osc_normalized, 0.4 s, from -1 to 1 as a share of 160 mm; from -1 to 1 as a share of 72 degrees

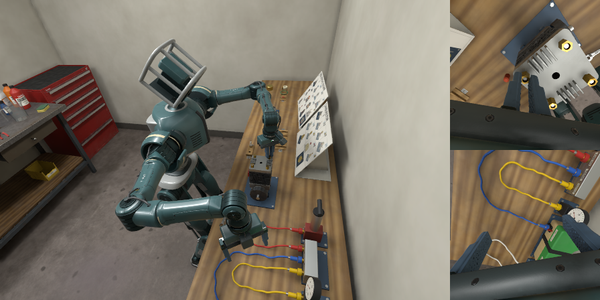R 453 -484 308, 12 -1 -99, 82 57 9, 110. L 449 47 233, 0 1 -100, -81 -58 0, 12. Base. Camera 548 -825 992, -27 73 -63, 96 28 -9

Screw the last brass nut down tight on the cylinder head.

[0.000, 0.000, 0.000, 0.000, 0.000, 0.000, -1.00, 0.001, 0.000, 0.006, 0.000, 0.000, 0.000, 0.50, 0.000, 0.000, 0.000]
